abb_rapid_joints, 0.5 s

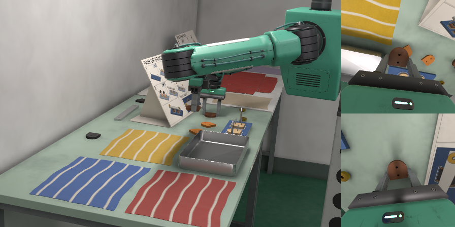R joints 58 50 -81 111 -115 82 -37, 499 -227 12, 1 0 -100, 99 15 1, 52. L joints 77 35 -91 119 -103 88 -87, 465 100 118, 0 0 -100, 17 -99 0, 52. Torso joints 660. Base. Camera -162 1934 614, 36 -90 -26, -92 -38 6
T_ROB_R: MoveAbsJ [57.9,49.5,-81.0,111.3,-115.5,82.4,-36.8], vmax, fine, tool0;
T_ROB_R: g_MoveTo 51.9;
T_ROB_L: MoveAbsJ [77.4,35.4,-90.7,118.6,-103.2,87.7,-86.8], vmax, fine, tool0;
T_ROB_L: g_MoveTo 51.9;
Set_torso [660.3];
Set_base [0.0,0.0,0.0];

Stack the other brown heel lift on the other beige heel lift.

T_ROB_R: MoveAbsJ [57.8,49.5,-81.1,111.2,-115.5,82.3,-36.8], vmax, fine, tool0;
T_ROB_R: g_MoveTo 37.0;
T_ROB_L: MoveAbsJ [75.4,26.3,-93.2,129.7,-106.3,90.7,-68.5], vmax, fine, tool0;
T_ROB_L: g_MoveTo 36.8;
Set_base [0.0,-0.1,0.0];
